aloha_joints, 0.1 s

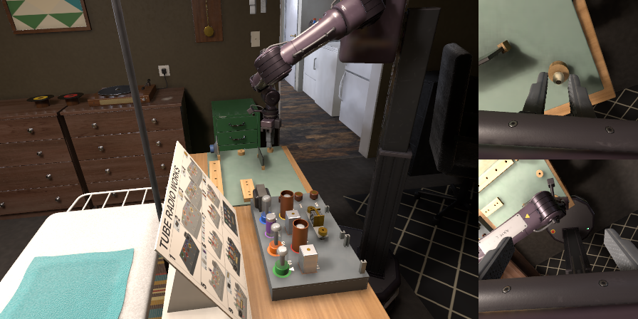R joints 149 -12 -117 70 -78 67 164, 436 87 574, 0 0 -100, 0 -100 0, 110. L joints 57 31 -95 92 -68 -29 145, 384 105 50, -1 0 -100, -3 -100 0, 24. Torso joints 934. Base. Camera 41 1250 595, 35 -81 -46, -93 -38 -5
[1.000, 0.543, -1.653, 1.613, -1.192, -0.498, 2.532, 0.22, 2.599, -0.204, -2.043, 1.225, -1.358, 1.168, 2.868, 1.00, 0.934, 0.000, 0.000, 0.000]

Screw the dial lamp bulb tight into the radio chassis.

[0.986, 0.542, -1.660, 1.601, -1.162, -0.509, 2.512, 0.11, 2.599, -0.204, -2.042, 1.225, -1.359, 1.167, 2.869, 1.00, 0.934, 0.000, 0.000, 0.000]
